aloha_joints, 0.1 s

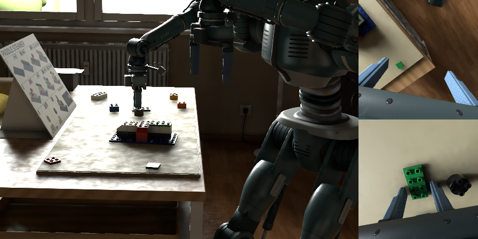R joints 77 105 -99 109 -94 68 -148, 269 -533 25, 0 0 -100, 46 89 0, 46. L joints 101 23 -81 93 -79 102 -107, 445 57 254, 0 0 -100, 0 100 0, 110. Torso joints 380. Base. Camera 1402 1174 520, -59 -77 -25, -79 61 2
[1.761, 0.393, -1.414, 1.624, -1.379, 1.788, -1.875, 1.00, 1.339, 1.830, -1.730, 1.899, -1.645, 1.188, -2.588, 0.41, 0.380, 0.000, 0.000, 0.000]

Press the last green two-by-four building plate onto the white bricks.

[1.761, 0.393, -1.414, 1.625, -1.379, 1.788, -1.875, 1.00, 1.338, 1.830, -1.731, 1.900, -1.647, 1.186, -2.585, 0.41, 0.380, 0.000, 0.000, 0.000]
